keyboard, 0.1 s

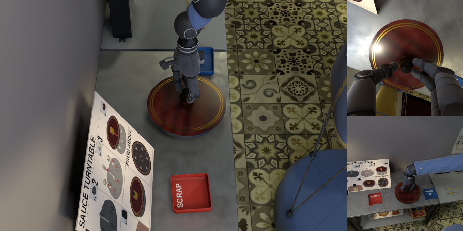R 30 1315 1197, 0 100 -1, -33 1 94, 35, tips 0 -29 176, 15 28 178, -15 28 178. Base. Camera 1422, -1 77 64, 100 1 0

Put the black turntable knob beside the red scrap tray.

> a1 e11
